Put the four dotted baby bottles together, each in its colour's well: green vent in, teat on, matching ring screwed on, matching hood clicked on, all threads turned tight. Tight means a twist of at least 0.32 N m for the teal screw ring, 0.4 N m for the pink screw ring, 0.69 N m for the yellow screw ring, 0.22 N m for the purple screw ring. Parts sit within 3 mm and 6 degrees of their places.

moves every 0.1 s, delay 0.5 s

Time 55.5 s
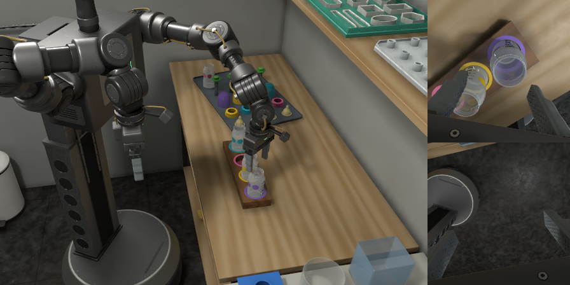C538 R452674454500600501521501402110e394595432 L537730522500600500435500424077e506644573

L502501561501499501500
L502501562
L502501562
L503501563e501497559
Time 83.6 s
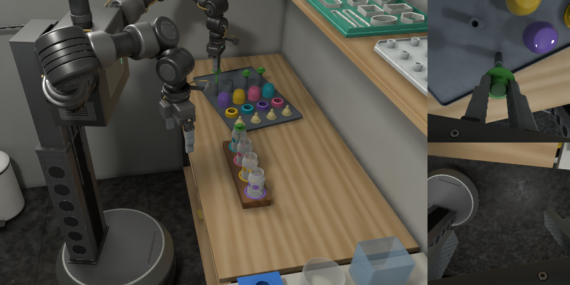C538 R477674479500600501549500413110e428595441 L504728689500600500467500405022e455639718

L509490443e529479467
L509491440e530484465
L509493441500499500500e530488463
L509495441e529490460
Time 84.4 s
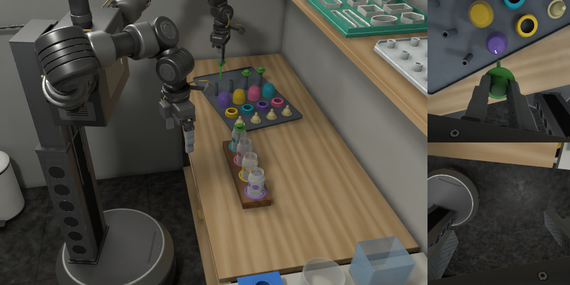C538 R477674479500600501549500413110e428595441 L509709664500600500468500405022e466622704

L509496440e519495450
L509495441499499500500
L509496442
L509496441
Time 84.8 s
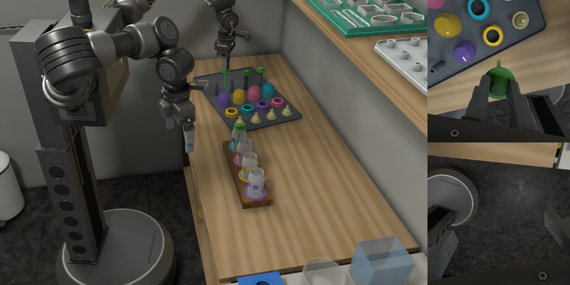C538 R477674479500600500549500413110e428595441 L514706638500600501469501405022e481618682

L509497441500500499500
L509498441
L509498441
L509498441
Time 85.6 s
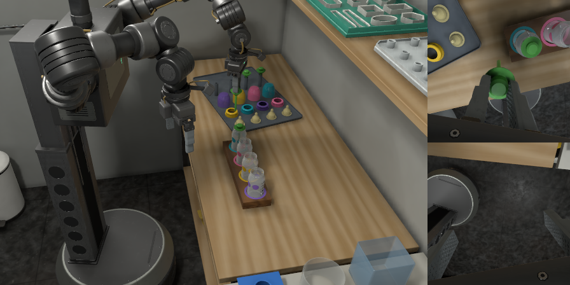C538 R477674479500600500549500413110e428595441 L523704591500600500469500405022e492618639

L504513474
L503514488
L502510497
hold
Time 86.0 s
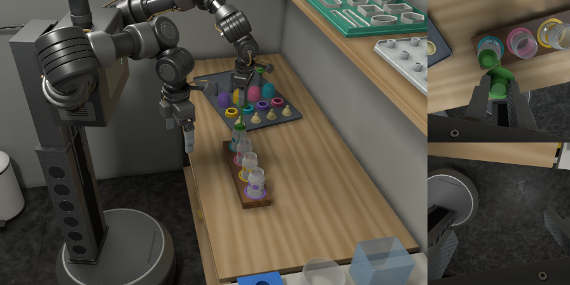C538 R477674479500600500549500413110e428595441 L527704571499600500470500405022e491621619

hold
L499499500
hold
hold
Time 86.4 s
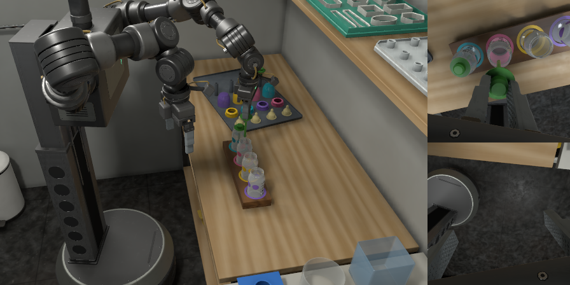C538 R477674479500600501549500413110e428595441 L529708559500600501470500405022e489626605

hold
hold
L500500501
hold
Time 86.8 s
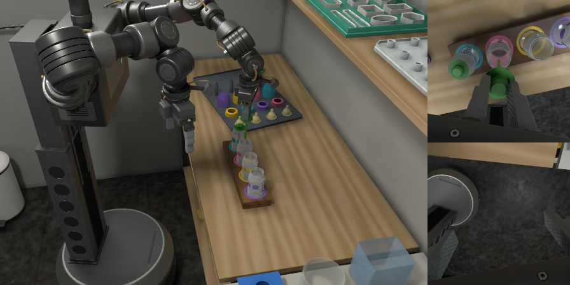C538 R477674479500600501549500413110e428595441 L529709559500600500470500405022e489627605

hold
L500511500
L501524500
L501537500
L501543500
L500540500
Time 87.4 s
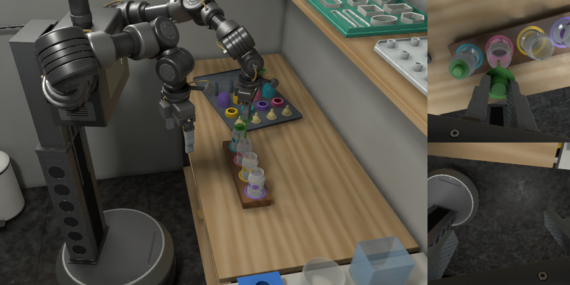C538 R477674479500600501549500413110e428595441 L529709559500600500470500405022e489627605

L500533500
L499525500
L499518500
L500510500
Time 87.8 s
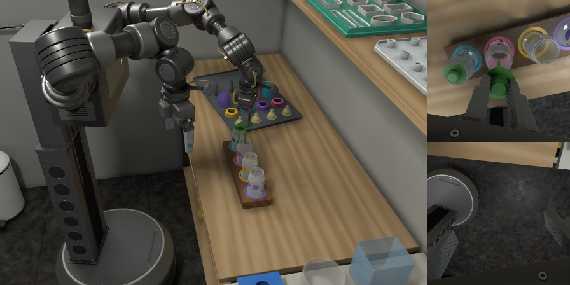C538 R477674479500600501549500413110e428595441 L530717559500600500470500405022e491632605

L500504500499500500512
hold
hold
hold
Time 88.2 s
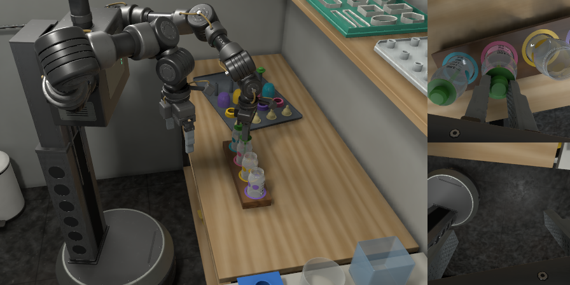C538 R477674479500600501549500413110e428595441 L530731559500600500470500405022e492642604

hold
hold
hold
L500489501500500500508
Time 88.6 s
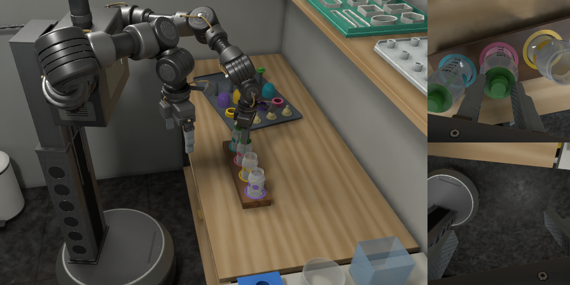C538 R477674479500600501549500413110e428595441 L530734559500600500470499405034e493644605

L500480503
L501477510e501478510
L502482520e505481522
L504489536e510485536
L506494548500499500500e512489547
L507498556e511490553
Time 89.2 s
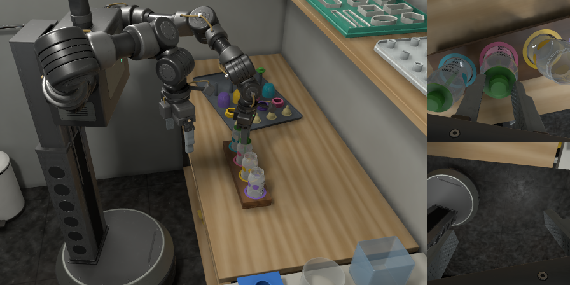C538 R477674479500600501549500413110e428595441 L530733559500600500470499405034e493643605

L506500558
L505501558
L506502558
L506503558
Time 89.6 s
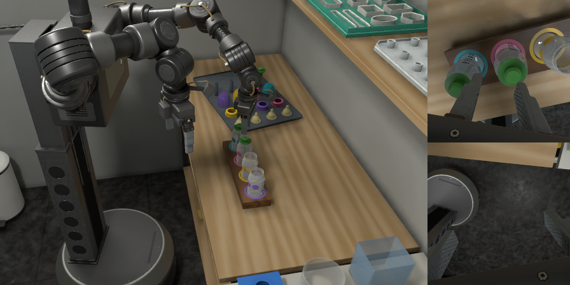C538 R477674479500600501549501413110e428595441 L530725566500600500470500405042e494636613

L507503559501499500500
L507503559
L506503558500499500500
L505504557e492499541
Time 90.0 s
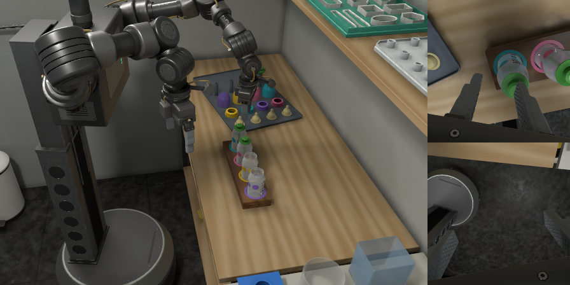C538 R477674479500600501549500413110e428595441 L532725589500600499471500404042e497632635

L506504559
L506504558500499500500e490507540
L507503558e489509539
L506504558
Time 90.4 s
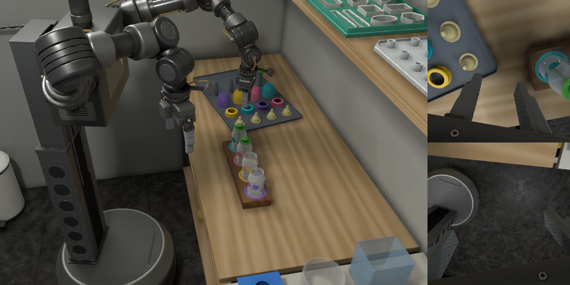C538 R477674479500600501549500413110e428595441 L534726612500600500472500404042e496632654

L506504558e488508532
L506504558501499500500e488511530
L506505558
L507505558
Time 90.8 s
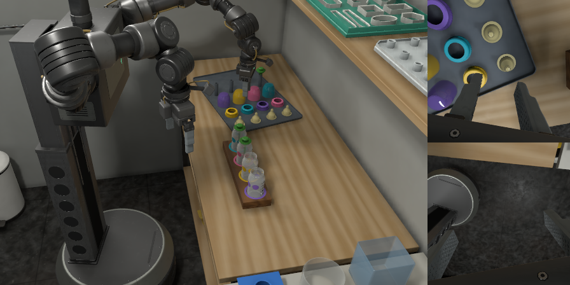C538 R477674479500600501549500413110e428595441 L535728635500600500473500404042e491632671

L507504558
L507504558e492512517
L506504558500499500500
L505505554
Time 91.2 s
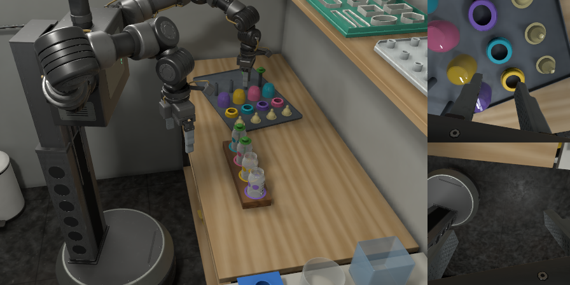C538 R477674479500600501549500413110e428595441 L537730659500600500473500404042e486636684

L506504548
L504503536e501511501
L503501524
L501500512
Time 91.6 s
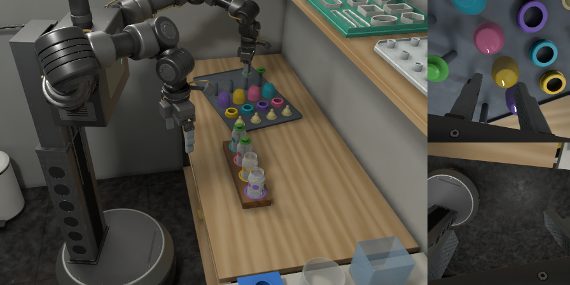C538 R477674479500600501549500413110e428595441 L539731682500600500474500404042e482640692

hold
L500500500
hold
hold
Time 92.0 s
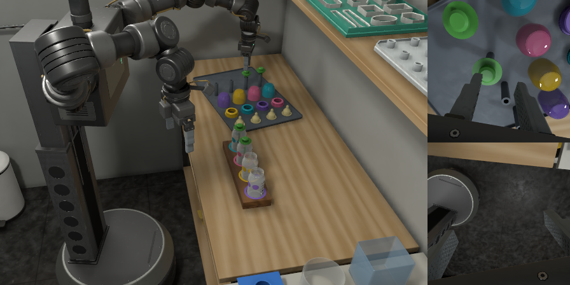C538 R477674479500600501549500413110e428595441 L540733701500600499474499403042e481644694

hold
hold
L500500499
hold
hold
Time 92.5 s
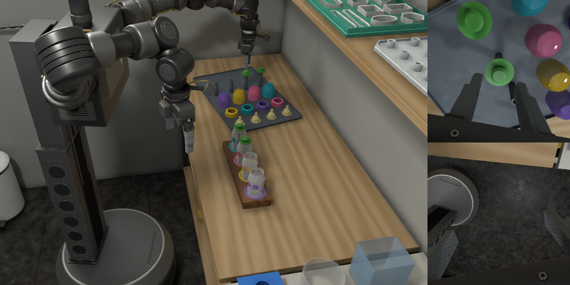C538 R477674479500600501549500413110e428595441 L540733704500600500475500403042e482645694

hold
L500509500
L500519500
L500522500
L500518500
L500510500
hold
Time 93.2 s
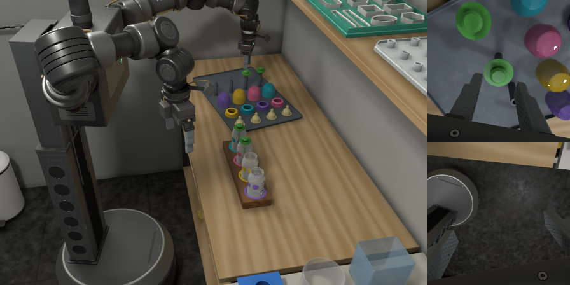C538 R477674479500600501549500413110e428595441 L540733704500600500475500403042e482646693

hold
L499500500500500500476
L500500500
hold
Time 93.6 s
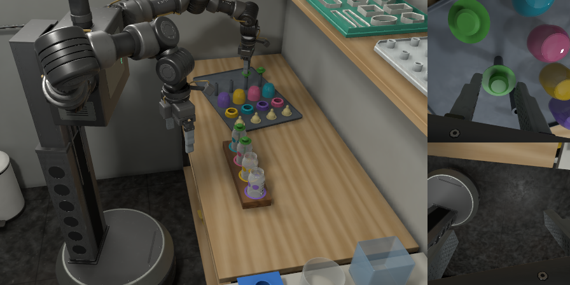C538 R477674479500600501549500413110e428595441 L540741704500600500475500403042e483651693

hold
hold
hold
L500500500500500500495
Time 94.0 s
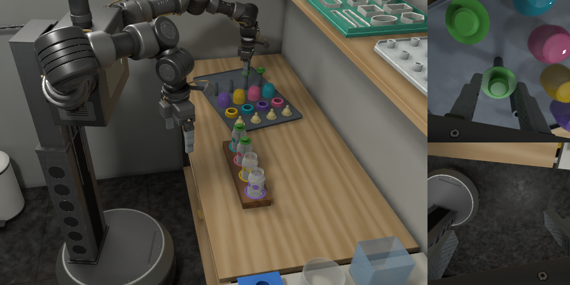C538 R477674479500600501549500413110e428595441 L540742704500600500475500403042e482651693

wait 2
L500489500
L500476500
L500461500
L499453500
L499452500
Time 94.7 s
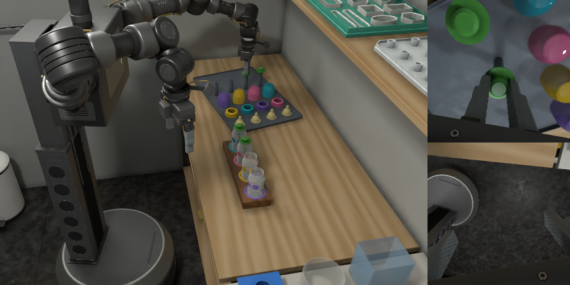C538 R477674479500600501549500413110e428595441 L540742704500600500475500403022e483651693

L499458499
L499471491
L498482482
L496490467
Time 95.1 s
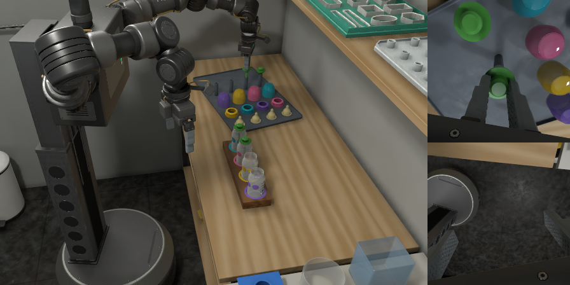C538 R477674479500600501549500413110e428595441 L540733704500600500475500403022e482645694

L494492455
L493492446e499486495
L493492442e502485490
L492494442e505489487
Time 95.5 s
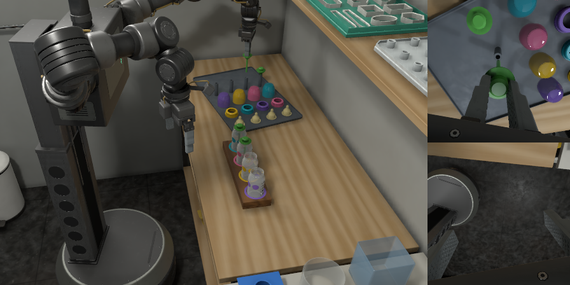C538 R477674479500600501549500413110e428595441 L540717703500600500475500403022e480636693

L493494442e507489483
L493495441e509487477
L493495442
L492495441
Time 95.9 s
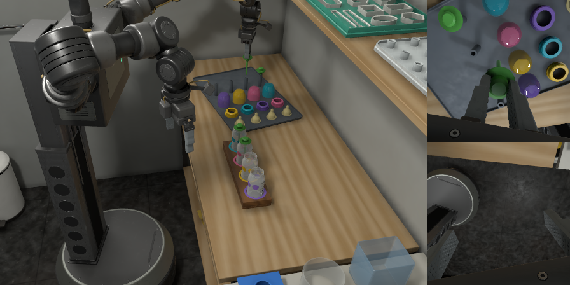C538 R477674479500600500549500413110e428595441 L539713687500600500475500403022e479631693

L493494441
L493495442e510488466
L493495441e509486462
L492494441
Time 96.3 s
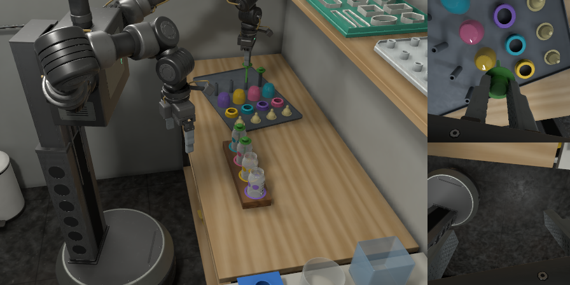C538 R477674479500600500549500413110e428595441 L537711660500600500475500403022e483625684

L492494441
L493495442
L493496443500499500500
L493496442
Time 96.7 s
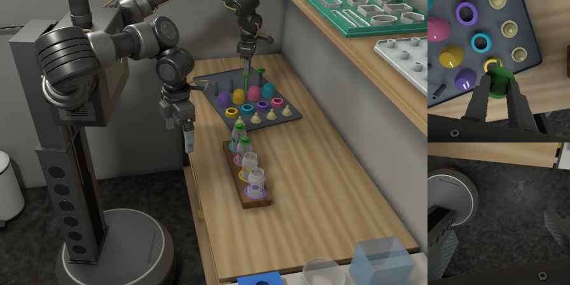C538 R477674479500600500549500413110e428595441 L535709637500600500475500403022e488622671

L493495442e500491451
L493495446e497490452
L494495452
L495497464
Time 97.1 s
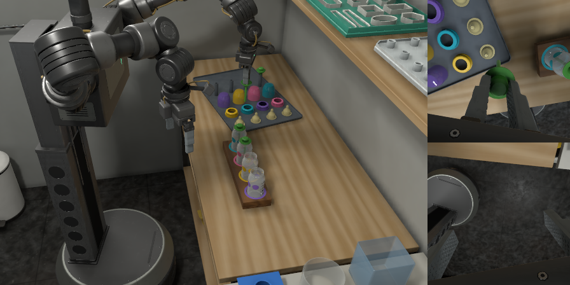C538 R477674479500600501549500413110e428595441 L533707613500600500475500403022e492621654

L497498476
L499499489
hold
hold
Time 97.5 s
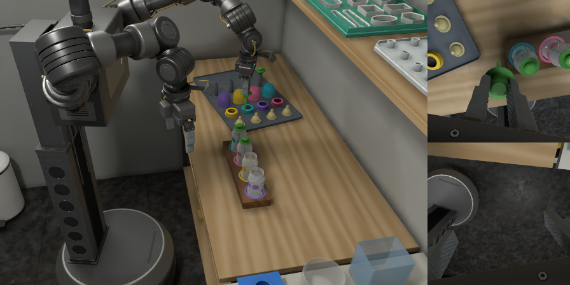C538 R477674479500600501549500413110e428595441 L531705593500600501476501403022e493618639

hold
hold
L500500500 B501500495
B503500483
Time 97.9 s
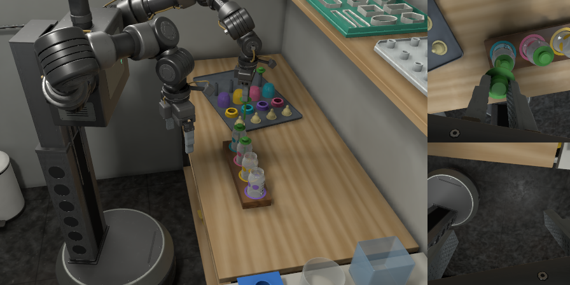C538 R477674479500600501549500413110e428595441 L530704582500600500476500403022e492619629

L500500499 B506500464
R499500498 B509500448
L499500496 B511499438
R499501497 B512499434
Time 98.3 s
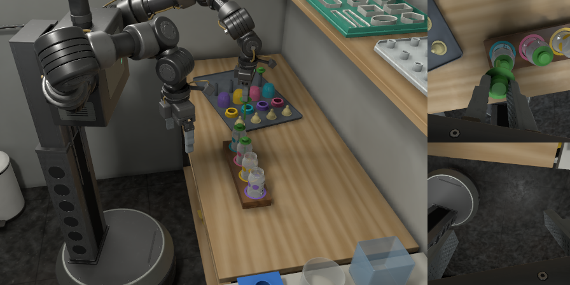C538 R477674479500600501549500413110e428595441 L530704582500600500476500403022e492619629

B511499439
B509500450
B506500465
L501499503 B503500482
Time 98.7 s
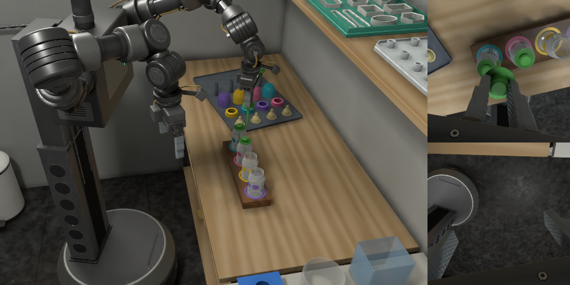C538 R468673469500600500539500408110e412595435 L533704565500600500465500406022e502619613

R501499502
L501500503
hold
R500500501
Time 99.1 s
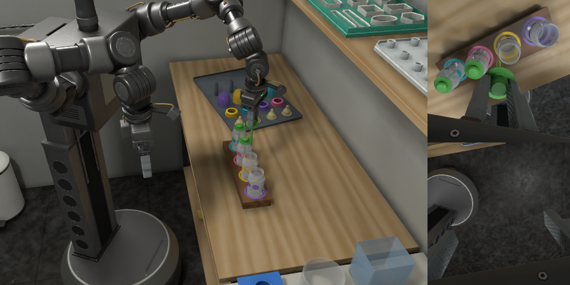C538 R455674456500600501524501403110e397595432 L533704541500600501451501413022e509619597

hold
hold
hold
hold
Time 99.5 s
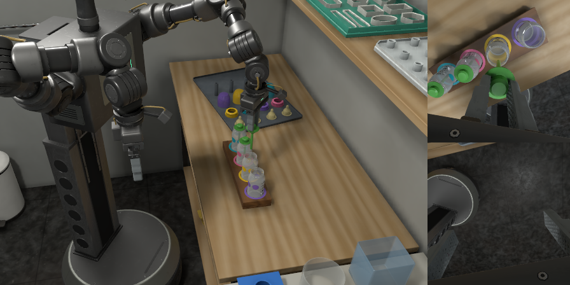C538 R452674454500600501521500402110e393595432 L533704537500600500448500415022e511619593

L500504501
L500509501
L500513501
L500512500
